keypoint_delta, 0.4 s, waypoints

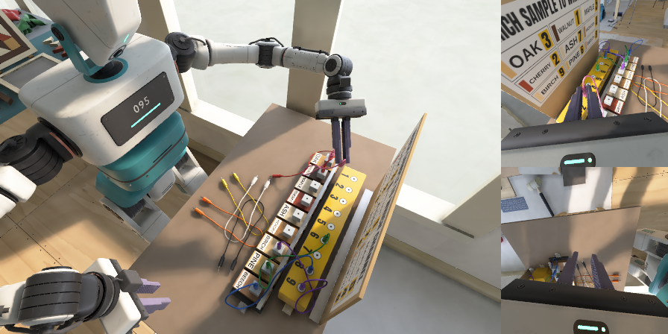R -230 617 114, 19 97 18, -67 0 74, 33. L 234 588 455, 3 61 -79, -100 -1 -4, 11. Base. Camera 788, -3 80 60, 100 4 0

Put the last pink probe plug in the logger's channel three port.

R501500500500500501499500500 L514580461513454472492454471
